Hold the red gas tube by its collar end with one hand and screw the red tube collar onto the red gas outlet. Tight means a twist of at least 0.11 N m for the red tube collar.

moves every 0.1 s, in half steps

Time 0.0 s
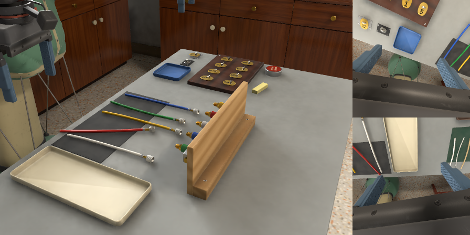C532 R426579404500600500469500405110e299526416 L504580560500600500469500405110e490545684

R499496502 L499498502
R507500508506502498500 L492502486499498498500
R520506517513504494500 L482510461498496494500
R531512526521508492500 L471518436499494490500
R538514529524510491460 L464524419498492486460
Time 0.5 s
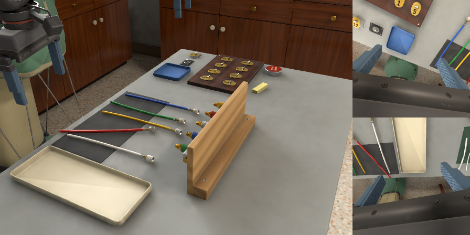C532 R430580407503600508467509406110e301527415 L501583553503600500472501404110e492545678

R544516535528510490460 L460528407497490484460e511492409
R547518538532510489460 L459530402497490484460e508490400
R552518543536512487474 L456528398497490482474
R554520543536514487500 L456528398497490482500
R559520545537514485500 L455530395495490483500
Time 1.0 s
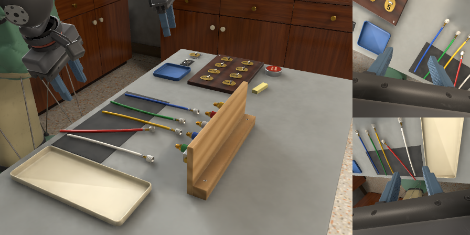C532 R443586416514593535459537417044e309530413 L491591527518598499481503402070e493542653

R559518545537514485500 L456530398496490485500e492500381
R559518545539514484500 L456530398497490484500e486498375
R559520543539514484500 L455526396497490482500e480496375
R555524540537514485500 L456530400497490482500e476506376
R555528540535512485500 L456532400495490483500e472510375
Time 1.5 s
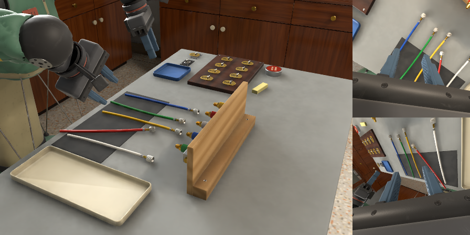C532 R458592426530574560457567439044e316537410 L480599500532595499490503401044e489540624

R550532535533512486500e542540488 L459540404496490485500e468518378
R543534531528510490500e538552487 L461550409498490486500e465526381
R535536525524510491500 L463562415498492486500e463534388
R530532523521508492500 L465566423496494487500e463538396
R525528522519506492500 L470560434497494488500
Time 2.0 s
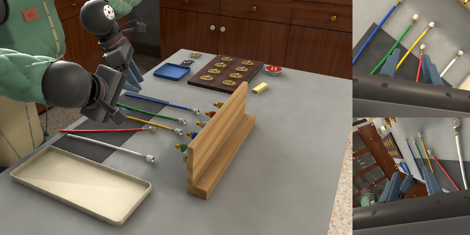C532 R470603433542553573460583462044e322547407 L469615474545589501499501400044e480544596

R523524520515506494500e527540492 L472554441497494490500
R520522517513506494500e526554490 L477546450497494490500
R514520511511504495500e521554492 L482536461498496492500
R509512510507502496500e519542494 L486522475
R504502505504502499500e516522497 L495508491499500498500
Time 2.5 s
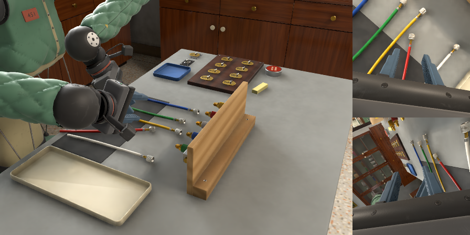C532 R475608436547545576462588472044e325557405 L465625464550587502503500400044e473551582

hold
L499496504
hold
hold
hold
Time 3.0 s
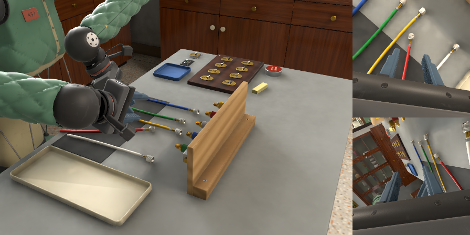C532 R475608436547544576462588472044e325558405 L465625463550587502503500400044e473551581

R497494503 L497494505
L497494505
R497494505
hold
hold
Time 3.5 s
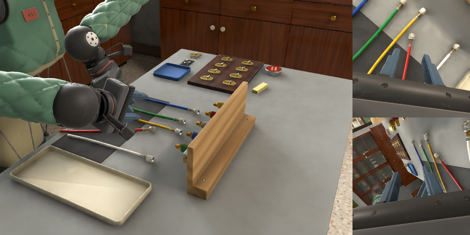C532 R475608436547544576462588472044e324558405 L464625464550587502503500400044e473550582

L505520503500498500476
L513542502
L518556503500498500500
L516556504e499540488
L512550505498498501500
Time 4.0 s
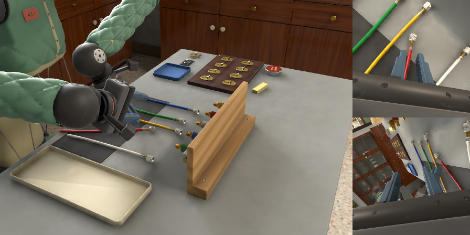C532 R475608436547544576462588472044e324558405 L468637464550587503505500400020e474557581

L509540504
L507532504
L503524503
L501512504
L499500502500500500487
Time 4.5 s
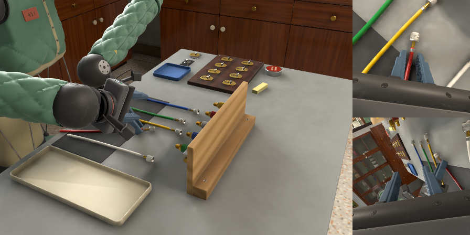C532 R475608436547544576462588472044e324558405 L469644464550587502505500400020e474562581

hold
hold
hold
L500498500499500498497
hold
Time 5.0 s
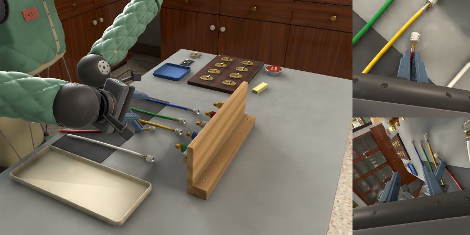C532 R475608436547544576462588472044e324558405 L469644464550586503505500400006e474562581

hold
hold
L501472504490504503500
R501498502 L502442506481508506500e521486538
L504412507473510508500e528472554
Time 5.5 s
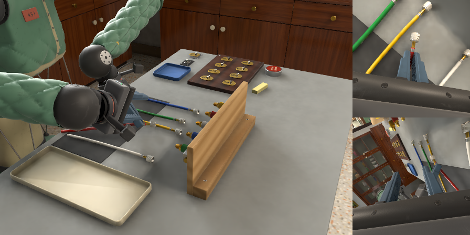C532 R475608436547544576462588472044e325558405 L470637464548588494502492400006e477559585

R502496508498500499500 L504406505469512507500e531476562
R517500516489500499500 L520412505457516509500e544500587
R537508527481500499500 L538428503447520511500e553528610
R553516539475498501500 L560460507441522513500e555564624
R560520541471498502500 L573484508439522514500e549594625
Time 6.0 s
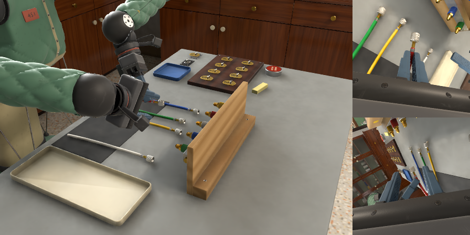C532 R483611441546554570462584460044e332554406 L479620465536580451490452413006e489559610

R570520546465500502500e597448519 L579500508436524515500e542620623
R572520548463500501500e603438526 L577502507437524514500e526628611
R570518548463500501500 L574502510439522512500e515628600
R564520542466500499500 L567508509443520511500e504618576
R557514538471500500500 L558512506449518511500e497594555
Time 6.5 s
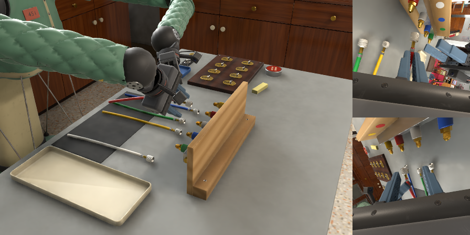C532 R501617452545573551462568437044e353538412 L498621466515547413485414451006e496587639

R547514532475500501500 L547518503455516509500
R541506527477500500500 L535526498464512506500
R531504522481500499500 L520530496476508503500
R518502513 L509520495486504502500
L500508500494502502500
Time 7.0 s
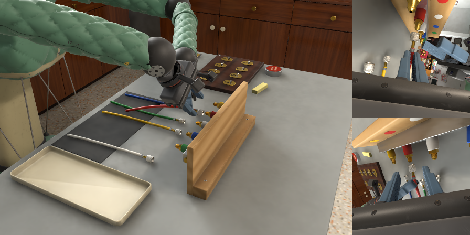C532 R510620457545580540462558428044e367529420 L505627466506527404486405473006e494601645

R498496501
hold
L497498503
hold
R499496502
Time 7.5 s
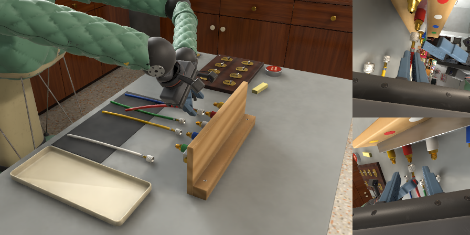C532 R510620457545580540462558428044e367529420 L505627466505526404486405473006e494600645

hold
hold
hold
hold
hold
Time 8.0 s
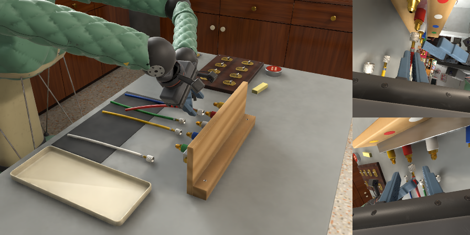C532 R510620457545580540462558428044e367529420 L505627466505526404486405473006e494600645

hold
hold
hold
hold
R504504507489504499500 L498496499497500497500
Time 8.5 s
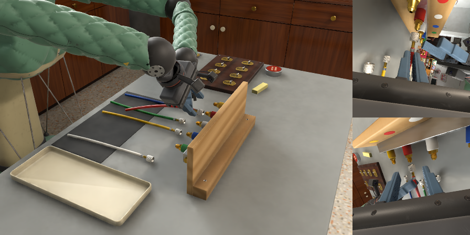C532 R510620457545580539461557428044e367529420 L505627466505526404486405473006e494600645

R507512510477508498483 L501496498496500493500
R513514517468508497500 L505498496
R515516514465510496500 L508496498499500496500
R514518513465510496500e579422583 L505496496
R512516511468508497500e579434585 L505498496
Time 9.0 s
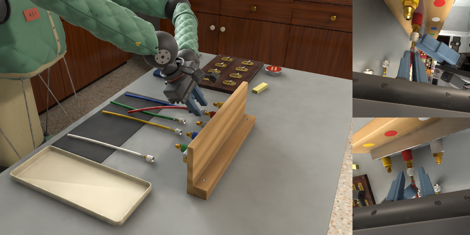C532 R514624460550585516457540419027e379509435 L507627465506525403482405475006e494601644

R509516508471506502500e572464567 L503498497
R510514505474502505500e556500536 L501496498
R507516504481502508500e542528507
R506512500487502506500e532536495 L498498499
R502502501492500502500e524528495
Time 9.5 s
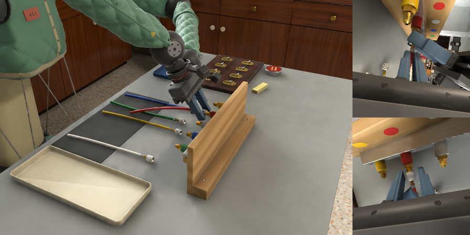C532 R516629460546589497454521414027e389504444 L508627464506525403482405475006e494600642

R499498504496500501483e518524497
R497496503498500501500
R499496502
hold
hold
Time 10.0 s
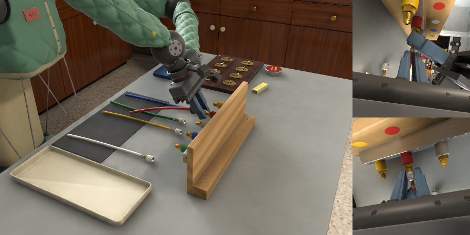C532 R516629461546589496454520414016e389505444 L508627464506525403482405475006e494600642

R501496502e514526490
R502496501503500497493e505538476
R503496503518500491500e482566445
R504496505534500482500
R503496503543500477500
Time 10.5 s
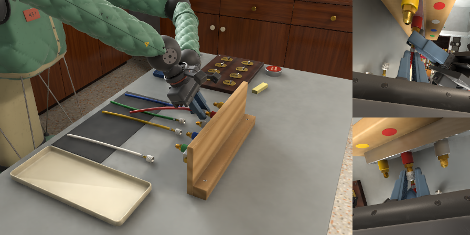C532 R516629461553584511457538418016e382514434 L508627464506525403482405474006e494600642

R503496503545500474500
R504494505545502474500
R504494505545502476500e449632434
R503494503536502481500e469604457
R501494504527502486500e488564479
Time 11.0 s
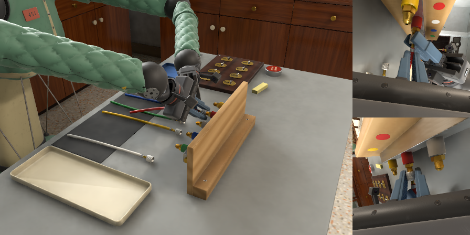C532 R517629462567564538467572438016e366543415 L508627464506525403482405475006e494600643

R501494504519502488500e502534493 L497496503
R501494504519502488500e510520499
R501494502514502492500e511512501
L494498502
R500496500
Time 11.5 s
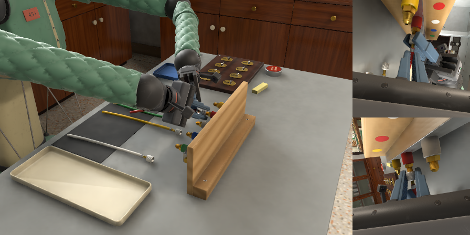C532 R517628462571554545472580447016e364546413 L508627464506525403482405475006e494599643

R500496500500502500500
hold
hold
hold
R501496502500502500510
R501496502500502500505
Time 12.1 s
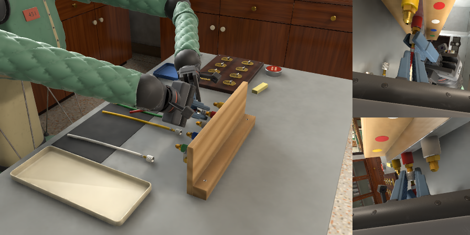C532 R517628462571554545472581448016e364546413 L508627464506525403482405475006e494600643

hold
hold
hold
hold
R499496502493496506500
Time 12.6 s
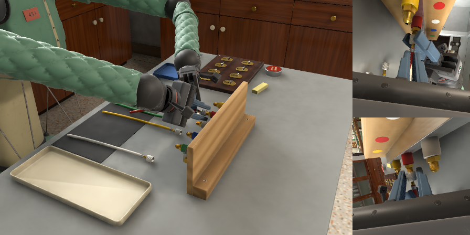C532 R517628462571554545472581448021e364545414 L508627464506525403482405475006e494600643

R497498503479490521500e552440535
R495496504466484533500e577408557
R495496504457482544500e589406570 L497496503
R492498500451484554500e600422577
R493498496448486559500e610442583
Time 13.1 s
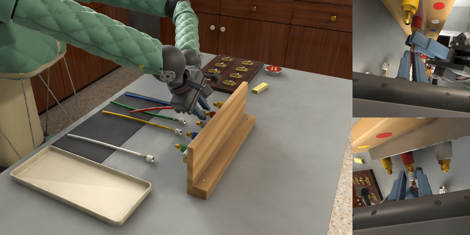C532 R516629462541586529458547422021e379524426 L508627464506525403482405475006e494599643

R493496496449488561500e614466583
R496494501462494547500e593494562
R502492508481498522500 L494498502
R502502508
R502514508 L494496500
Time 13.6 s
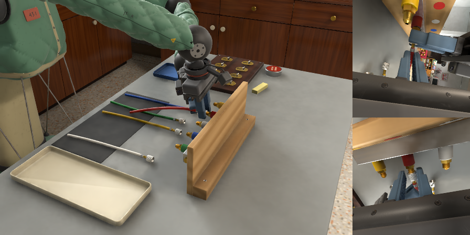C532 R516629461516598511453518413022e393518438 L508627464506525403482405475006e494600643

R506524513 L496496501
R505528511 L496496499
R503528512500500500500
R503526512 L494496502
R497520505
